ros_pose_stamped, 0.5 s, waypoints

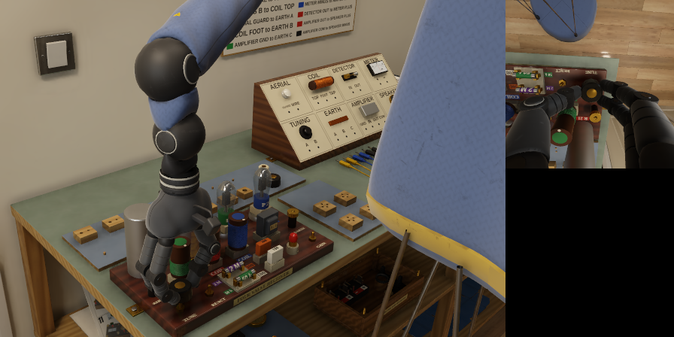R 454 222 79, -2 2 -100, 1 100 2, 27, tips 0 -25 175, 15 26 178, -15 24 178. Base. Camera -166 665 670, 65 -62 -44, -68 -73 4
pose: {position: {x: 0.4542, y: 0.2225, z: 0.0794}, orientation: {x: -0.003, y: -1.000, z: -0.011, w: 0.010}}
gripper: {position: 0.0267}
thumb: {thumb_x: 0.0000, thumb_y: -0.0245, thumb_z: 0.1753}
index: {index_x: 0.0152, index_y: 0.0256, index_z: 0.1778}
middle: {middle_x: -0.0152, middle_y: 0.0237, middle_z: 0.1776}
base: {forward: 0.0000, left: 0.0000, turn_left: 0.000}

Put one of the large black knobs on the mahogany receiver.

pose: {position: {x: 0.4546, y: 0.2221, z: 0.0691}, orientation: {x: -0.003, y: -1.000, z: -0.011, w: 0.010}}
gripper: {position: 0.0117}
thumb: {thumb_x: 0.0000, thumb_y: 0.0096, thumb_z: 0.1583}
index: {index_x: 0.0152, index_y: -0.0054, index_z: 0.1648}
middle: {middle_x: -0.0152, middle_y: -0.0054, middle_z: 0.1653}
base: {forward: 0.0000, left: -0.0001, turn_left: 0.000}
